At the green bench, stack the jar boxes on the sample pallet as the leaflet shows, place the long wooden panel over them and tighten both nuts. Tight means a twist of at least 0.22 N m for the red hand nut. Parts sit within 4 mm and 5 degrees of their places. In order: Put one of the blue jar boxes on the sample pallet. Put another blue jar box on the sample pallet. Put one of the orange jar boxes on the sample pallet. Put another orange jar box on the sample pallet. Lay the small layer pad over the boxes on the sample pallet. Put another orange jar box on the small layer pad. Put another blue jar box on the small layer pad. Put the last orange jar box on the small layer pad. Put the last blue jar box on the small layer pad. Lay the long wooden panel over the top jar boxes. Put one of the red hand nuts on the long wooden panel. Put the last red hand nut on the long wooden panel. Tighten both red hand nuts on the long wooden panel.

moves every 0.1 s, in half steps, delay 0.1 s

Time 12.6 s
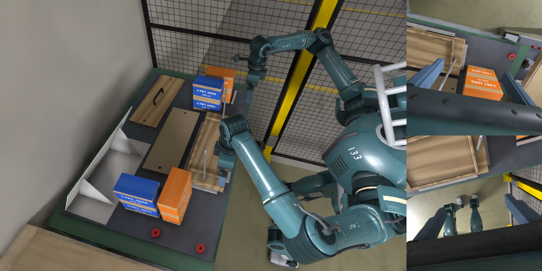C553 R559671440501600500530499595110e626628471 L526671346500600500470500405110e560627280

hold
L498496498500498500500
L498490494500494500500
L497478484500486498500
L494466475500478498500
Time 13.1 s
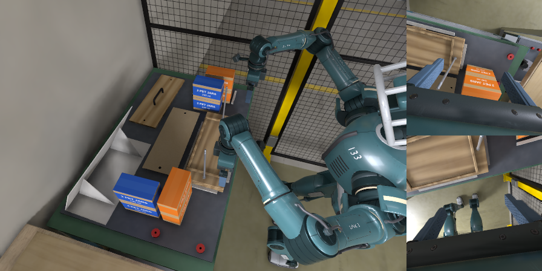C553 R559671440501600500530499595110e626628471 L526669345500600500473500404110e561626280

L490456469498472496500
L489450465498468496500
L489448463500466496500
L489446461500466496500
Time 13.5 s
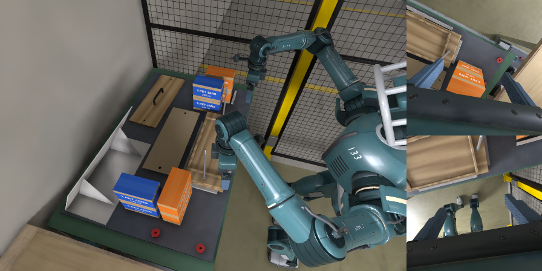C553 R559671440501600500530499595110e626628471 L523659338503600500495500400110e563624279

L489446461498466496500e514478497
L489448463498466496500e522466502
L489448463500466496500e522466504
L489446463500466496500e522468506
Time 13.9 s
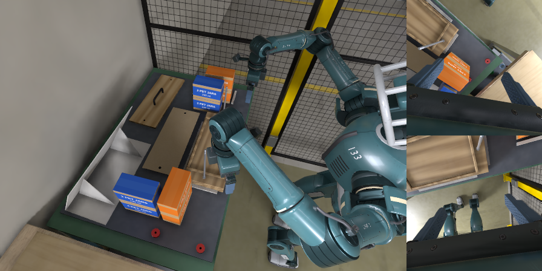C553 R559671440501600500530499595110e626628471 L521646328507600501524500403110e567617278

L489446463500466496500e519470510
L489446463500466498500e513476513
L489450465500468496500e517478517
L490456469502472496500e520468524
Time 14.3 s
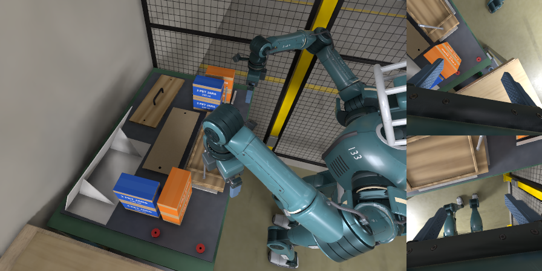C553 R559671440501600500530499595110e626628471 L519636321508600504545499411110e570612280

L492464475500478498500e522468526
L495476484500484500500e517476519
L497488492500492500500e509486511
Le504494504
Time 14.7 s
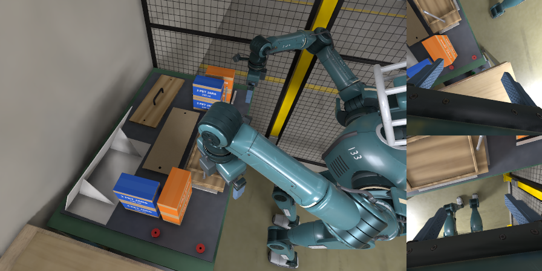C553 R559671440501600500530499595110e626628471 L517629317509599506558499419110e574606285

hold
hold
hold
B501501497
B504502488
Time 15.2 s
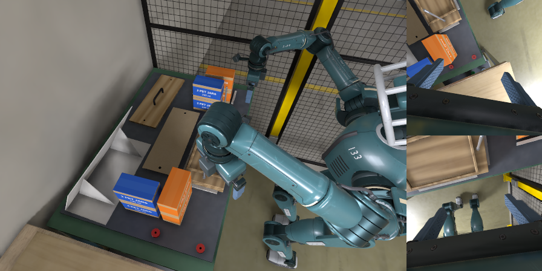C553 R559671440501600500530499595110e626628471 L517629317509599506558499419110e574606285

L500500500 B508504476
B511506464
B515508454
B518510444
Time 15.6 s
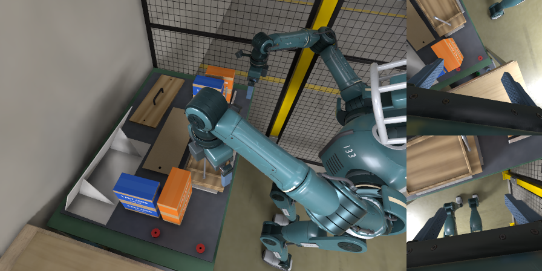C553 R562671447501600500538499592110e630628472 L510629328510599505551499414110e567605290

B520511436
B522512430
B524512426
B525512423
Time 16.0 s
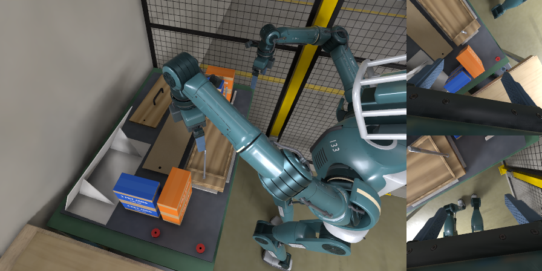C553 R572671462501600500556500583110e644628474 L498629355511599503533499406110e547606307

B525512423
B524512425
B523512427
B522511432
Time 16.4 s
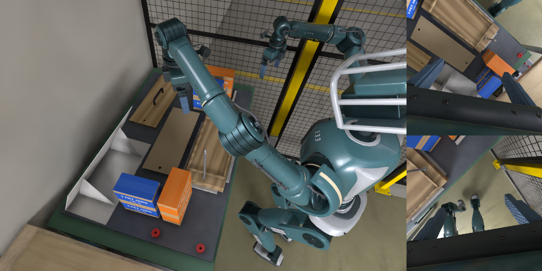C553 R588671477501600500573500568110e660628472 L491629391511599500511499401110e527606332

B520510439
B516509449
B513507458
B510505469
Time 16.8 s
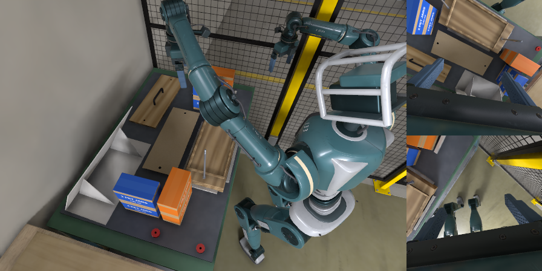C553 R602671486501600500584500554110e673628468 L492629418511599498493499400110e516606355

B506504480
hold
hold
hold
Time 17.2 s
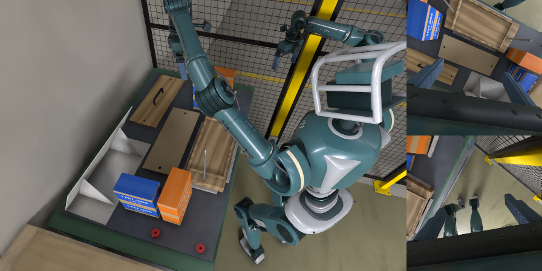C553 R606671488501600500587500550110e677628466 L493629425511599498488499401110e514606364

hold
hold
hold
hold
L496502498500496500500
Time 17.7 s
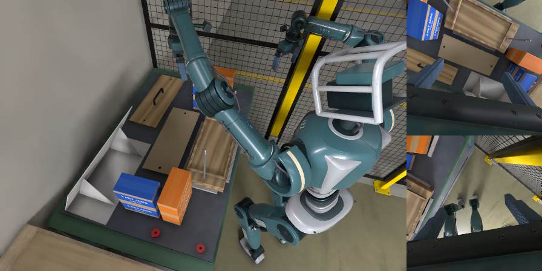C553 R606671488501600500587499550110e677628466 L493629425511599498488499401110e514605363

L490504495500490498500
L481506490500482498500
L473510486500474498500
L469512481500468496500
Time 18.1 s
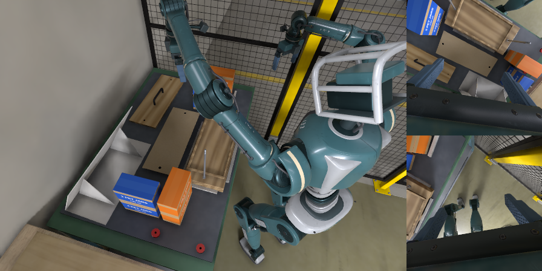C553 R606671488501600500587499550110e677628466 L490630423512599499498499400110e513606362

L465512481500464496500e477516484
L463512481500464496500
L463514481500464496500
L465514481500464496500
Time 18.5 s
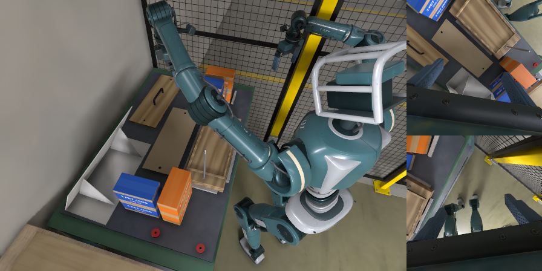C553 R606671488501600500587499550110e677628466 L482633419515599503525499403110e508609359

L465512481500464496500e481518482
L463512481502464496500
L463514481502464496500
L463512481502464496500
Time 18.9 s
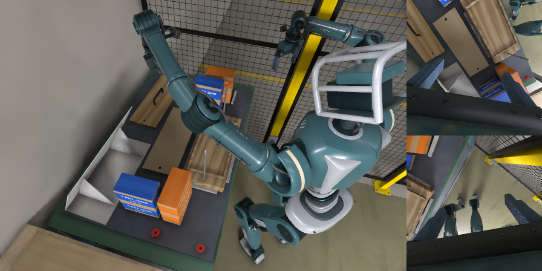C553 R606671488501600500587499550110e677628466 L474636415517598508550499413110e504612355

L463512481502464496500
L463514481502464496500e483518483
L463514483502464498500
L461512483504466498500
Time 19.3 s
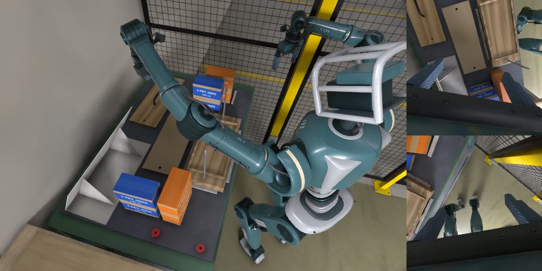C553 R606671488501600500587499550110e677628466 L466639411516598514572498430110e501615351

L463512481504466498500
L463512481502464498500
L461512483502464498500e487518485
L461514483504464498500e485520483
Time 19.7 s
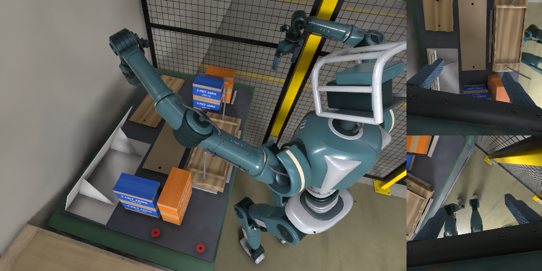C553 R606671488501600500587499550110e677628466 L458641407513597520588498452110e499618347

L461514481504464498500e492514479
L463512481504464498500
L461512481504464498500
L461512481504464498500e491518483
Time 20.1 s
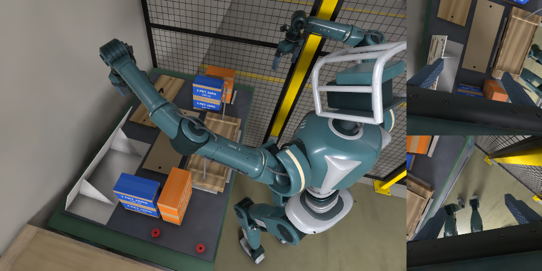C553 R606671488501600500587500550110e677628466 L450644404508596526597498478110e497621343

L459514481504464500500
L461514481504464500500
L461512481504464500500
L461512483506466500500
